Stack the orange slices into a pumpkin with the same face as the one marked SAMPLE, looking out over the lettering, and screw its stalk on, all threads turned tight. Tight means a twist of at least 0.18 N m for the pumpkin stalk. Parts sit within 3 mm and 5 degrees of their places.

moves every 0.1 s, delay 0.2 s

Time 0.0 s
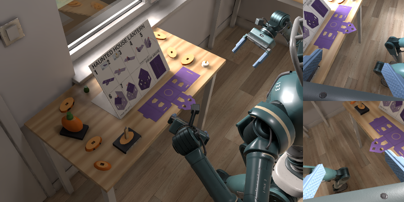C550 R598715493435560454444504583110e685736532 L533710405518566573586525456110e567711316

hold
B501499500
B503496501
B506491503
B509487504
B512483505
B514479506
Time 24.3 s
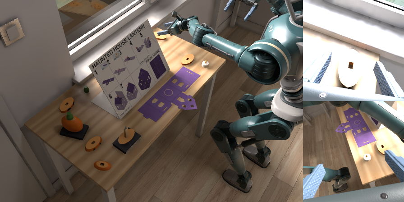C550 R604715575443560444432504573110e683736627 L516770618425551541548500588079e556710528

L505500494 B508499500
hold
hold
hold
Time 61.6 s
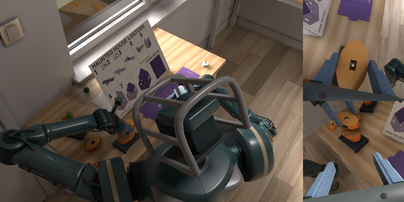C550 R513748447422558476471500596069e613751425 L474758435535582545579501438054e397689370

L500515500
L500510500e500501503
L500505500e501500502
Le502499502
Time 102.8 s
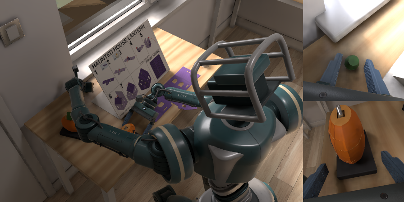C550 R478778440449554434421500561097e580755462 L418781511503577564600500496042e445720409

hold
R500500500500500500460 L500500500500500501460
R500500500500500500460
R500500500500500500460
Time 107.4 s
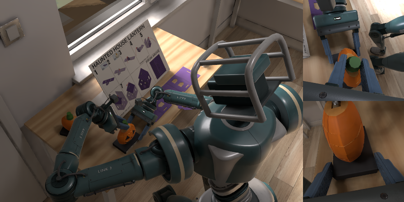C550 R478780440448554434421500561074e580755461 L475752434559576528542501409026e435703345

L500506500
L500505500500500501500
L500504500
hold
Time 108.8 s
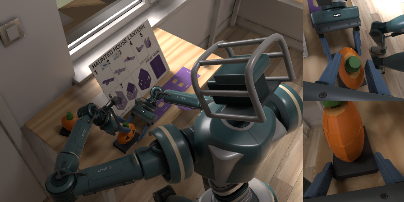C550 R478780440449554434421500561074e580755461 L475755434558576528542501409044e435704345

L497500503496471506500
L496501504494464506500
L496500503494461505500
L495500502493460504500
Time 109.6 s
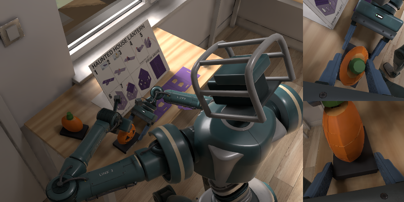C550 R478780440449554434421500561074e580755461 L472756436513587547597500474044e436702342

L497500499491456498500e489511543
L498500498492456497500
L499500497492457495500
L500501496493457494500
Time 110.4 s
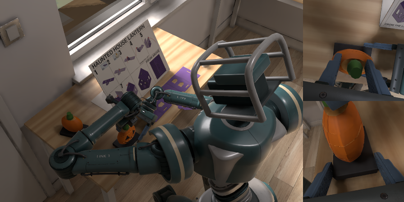C550 R478780440448554434421500561074e580755461 L471756434480597514557500582044e432711372

L504500498499457491500
L503500499500458491500
L503500500501459490500
L503500501502463492500
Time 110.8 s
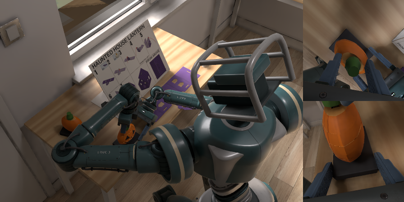C550 R478780440448554434421500561074e580755461 L472756434489599500499500600044e432711375

L503500500502473494500
L502500500502484497500
L500500500501492498500
hold
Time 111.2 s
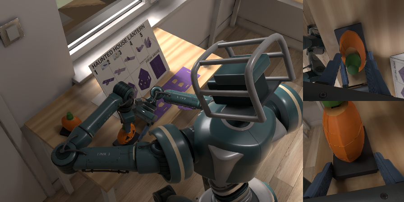C550 R478780440448554434421500561074e580755461 L473756434500600500454500589044e432711372

L500500500500500500500
hold
L501500500500501500496
L501501500
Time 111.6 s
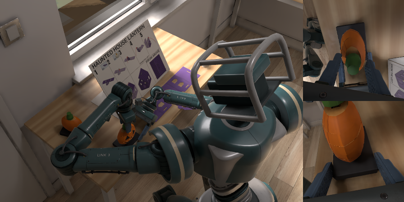C550 R478780440448554434421500561074e580755461 L473756434500600500450500587044e432711372

L501501500500500500460
L500501500
hold
hold
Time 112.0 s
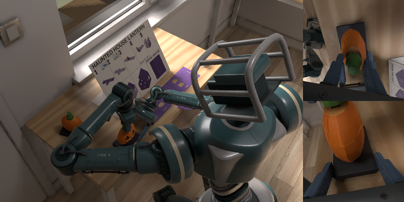C550 R478780440448554434421500561074e580755461 L474756434500600500451500587028e432711372

hold
hold
L500501500500510500500
L500501500500522500500
L500501500500539500500
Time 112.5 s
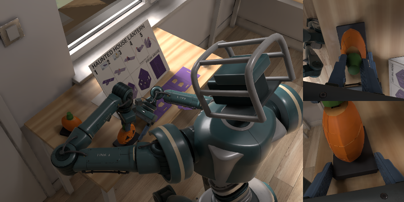C550 R478780440448554434421500561074e580755461 L474756434500600500455500589026e432711372

L500501500500552501500e499496499
L500501500500560501500
L500501500500562501500
L500501500500562500500
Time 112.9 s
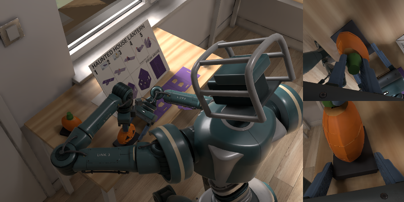C550 R478780440448554434421500561074e580755461 L474756434500600500520500598026e432710372

L500501501500562501500
L500501501500562501500
L500501501500562501500
L500501501500562500500
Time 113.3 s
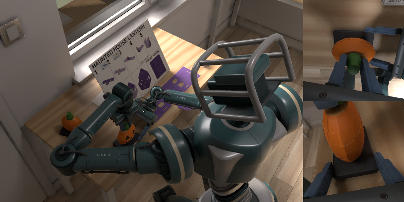C550 R478780440448554434421500561074e580755461 L473756433500600500589500546026e432711372

L500501501500562501500
L501501501500562501500e500497502
L501501501500562501500
L501501501500562501500
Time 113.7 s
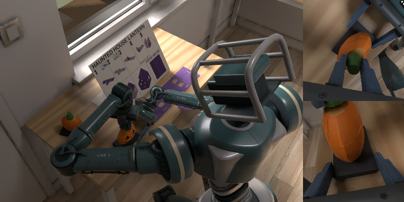C550 R478780440448554434421500561074e580755461 L473756433500600500592500461026e432710372

L501501501500562500500
L501501501500562500500
L502501501500562500500
L502501500500562501500
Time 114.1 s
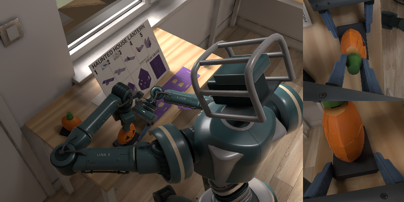C550 R478780440448554434421500561074e580755461 L473757434501600500528500404026e432710372

L502501500500562501500e500496502
L502501500500562500500
L501501500500562500500
L501501500499562500500
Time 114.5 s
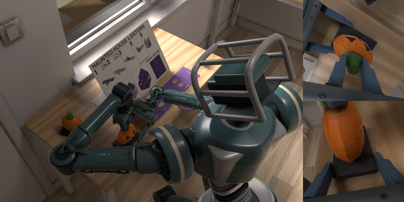C550 R478780440449554434421499561074e580755461 L473757434500600500444500417026e432709372

L501501500499562500500
L501501499500562500500
L501501499500560501512
L501501499500547501500
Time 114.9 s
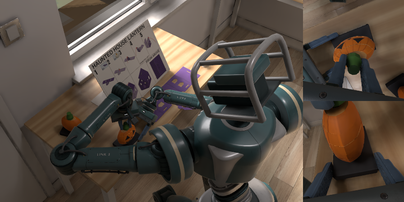C550 R478780440449554434421500561074e580755461 L473757434501600501400501492026e432710372

L500500500500531501500
L500500500500516500500
hold
hold
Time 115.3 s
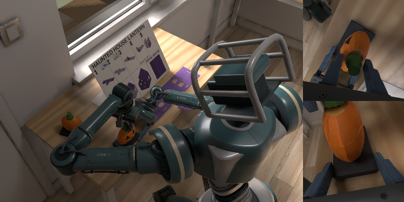C550 R478780440449554434421500561074e580755461 L474757434500600501409500541038e432710372

hold
L500500500500493500500
L500500500500484500500
L500500500500467500500
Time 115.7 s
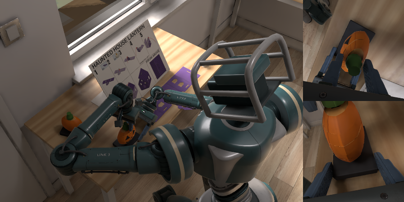C550 R478780440449554434421500561074e580755461 L474757434500600501408500538038e432710371

L500500500500452500500e500497501
L500500500500444500500
L500500501500442499500
L500500500500442499500
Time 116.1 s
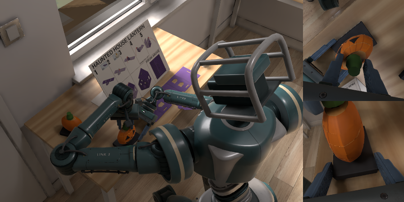C550 R478780440449554434421500561074e580755461 L474757434500600500402500478038e432710372

L500500500500442500500
L500500500500442500500
L500500500501442500500
L500500500501442500500e499497498
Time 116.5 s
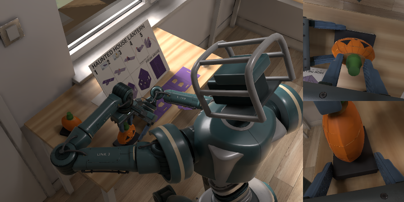C550 R478780440449554434421500561074e580755461 L474757434500600500450500413038e432711372

L500500500500442499500
L500500500500442499500
L500500500500442500500
L500500500501442500500
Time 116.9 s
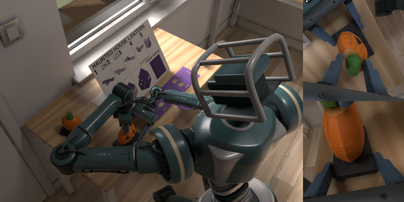C550 R478780440449554434421500561074e580755461 L474757434501600500531500405038e432710372

L500500500501442500500
L500500500500442500500
L500500500500443499500
L500500500500443499500e500497500
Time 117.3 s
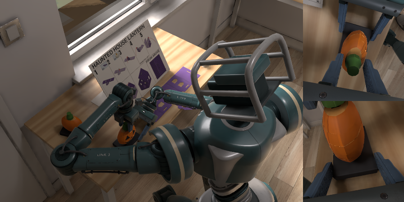C550 R478780440449554434421500561074e580755461 L474757434500600500591500459038e432711372

L500500500500442500500
L500500500500442500500
L500500500501442500500
L499500500501442500500
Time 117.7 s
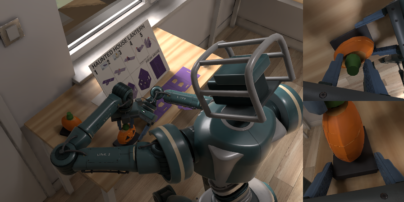C550 R478780440449554434421500561074e580755461 L474757434500600500592500539038e432711372

L500500500500442500500
L500500500500442499500
L500500500500442499500
L500500500500442500500e499498499
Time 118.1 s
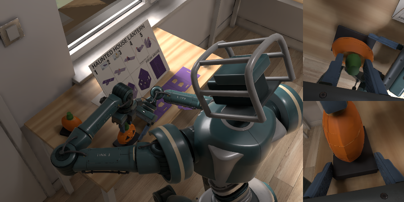C550 R478780440449554434421500561074e580755461 L474757434500600500533500595038e432711372

L500500500500445500462
L500500500500459500500
L500500500500475500500
L500500500500491500500
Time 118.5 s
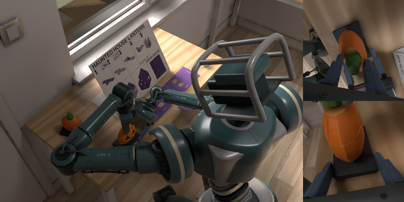C550 R478780440449554434421500561074e580755461 L473757434500600500460500592028e432711372

L500501500500503500500
L500501500500513500500
L500501500500523500500
L500501500500538500500
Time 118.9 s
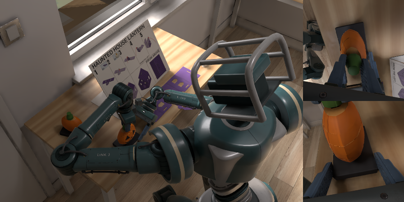C550 R478780440449554434421500561074e580755461 L473757434500600500459500591027e432711372

L500501500500552500500
L500501500500559500500
L500501500500561500500
L500501500500561501500e500497501
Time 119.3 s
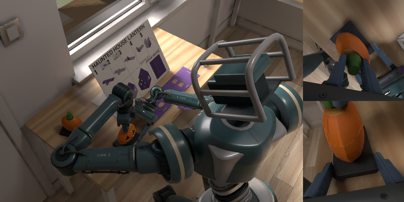C550 R478780440449554434421500561074e580755461 L473757434500600500525500597027e432711372

L500501500500561501500
L500501501500561501500
L500501501499561501500
L500501501500561501500
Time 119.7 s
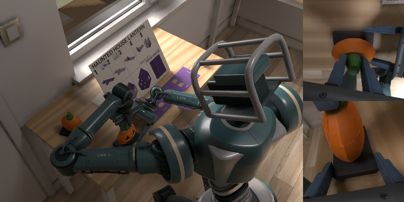C550 R478780440449554434421500561074e580755461 L473757433501600501590499543027e432711371

L500501500500562501500
L500501500500562501500
L501501501500561501500e500498502
L501501501500561501500
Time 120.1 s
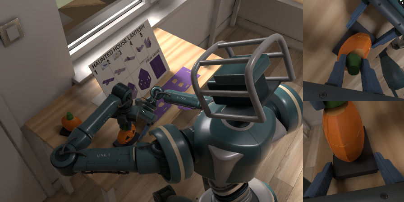C550 R478780440448554434421500561074e580755461 L473757433501600500591499458027e432711371

L501501501500561501500
L501501500500561501500
L501501500500561500500
L501501500500561500500
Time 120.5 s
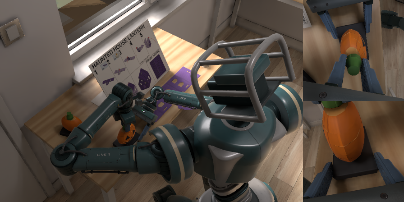C550 R478780440448554434421500561074e580755461 L473757434500600500526500403027e432711372

L501501500500561500500e500497500
L501501500500562500500
L501501500500562501500
L501501500500561501500
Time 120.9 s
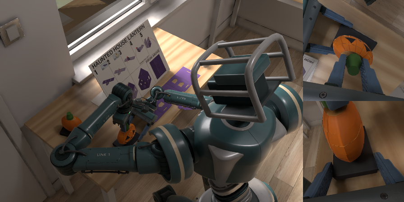C550 R478780440448554434421500561074e580755461 L473757434500600500442500418027e432710371

L501501500500561501500
L501501500499561501500
L501501500499559501511
L500501500499546501500
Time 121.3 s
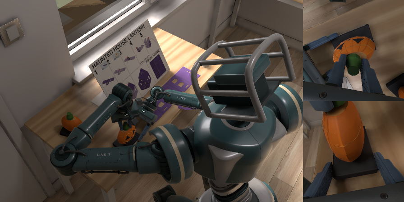C550 R478780440448554434421499561074e580755461 L473757434500600501400501492027e432710371

L500500500500531501500e500497501
L500500500500516500500
L500500500500506500500
hold
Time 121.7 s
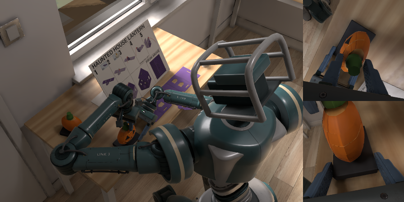C550 R478780440449554434421500561074e580755461 L474757434500600500409500541038e432710372

hold
L500500500500493500500
L500500500500484500500
L500500500500467500500
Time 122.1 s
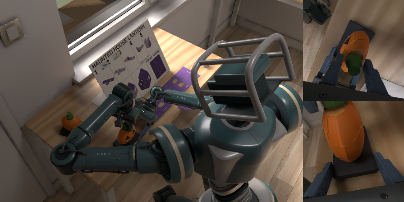C550 R478780440449554434421500561074e580755461 L474757434500600500408500538038e432710372

L500500500500451500500
L500499500501444500500
L500499500501442500500
L500500500500442499500e500499500
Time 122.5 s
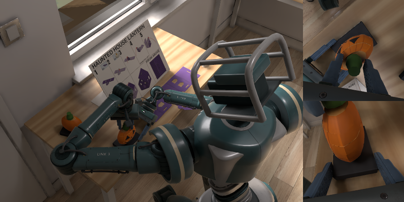C550 R478780440449554434421500561074e580755461 L474757434500600500402500478038e432710372

L500501500500442499500
L499500500500442500500
L500499500501442500500
L500500500501442500500
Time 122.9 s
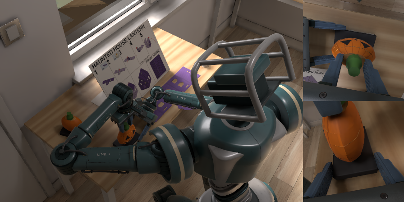C550 R478780440449554434421500561074e580755461 L473757434500600500451500413038e432710372

L500500499500442499500e500498499
L500500500500442499500
L500500500500442500500
L500500500500442500500
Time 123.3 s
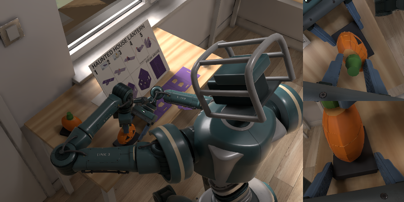C550 R478780440449554434421500561074e580755461 L473757434500600500531500405038e432710372

L500500500501442500500
L500500500501442500500
L500500500500443500500e499499499
L500500500500443499500
